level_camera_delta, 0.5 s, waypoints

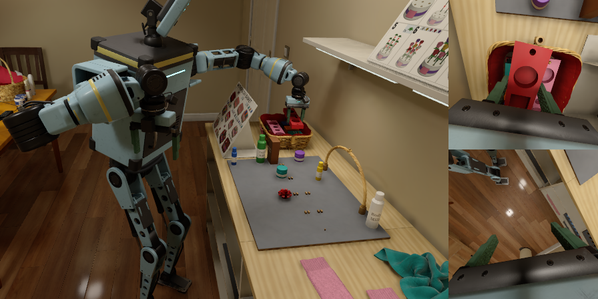R -181 436 858, 0 100 0, 96 0 -28, 110. L 380 613 1608, -1 100 0, -100 -1 -1, 57. Base. Camera 1576, 1 44 90, 100 -3 0

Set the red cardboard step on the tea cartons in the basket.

R500500500 L512526530500489500495 B500500500
